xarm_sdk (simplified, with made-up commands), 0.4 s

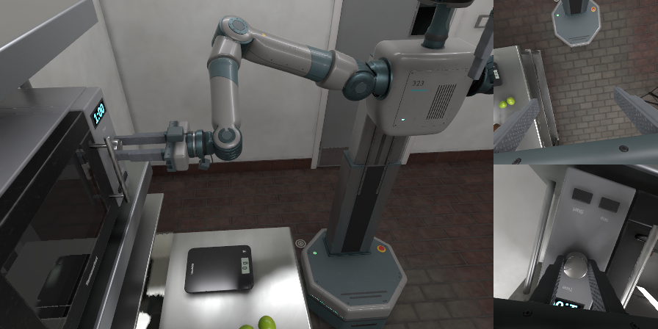R 411 -927 1406, 0 -100 0, 99 0 -15, 41. L 436 -77 1571, 0 0 -100, 0 100 0, 128. Camera 1039 -656 1829, -79 4 -62, 6 100 -1
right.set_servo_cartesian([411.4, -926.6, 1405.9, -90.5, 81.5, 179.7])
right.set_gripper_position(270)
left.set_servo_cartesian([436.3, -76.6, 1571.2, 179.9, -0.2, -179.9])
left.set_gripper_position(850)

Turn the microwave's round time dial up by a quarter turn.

right.set_servo_cartesian([411.4, -926.9, 1406.2, -269.1, 74.7, 1.0])
right.set_gripper_position(202)
left.set_servo_cartesian([436.7, -76.2, 1571.0, 179.9, -0.1, -179.9])
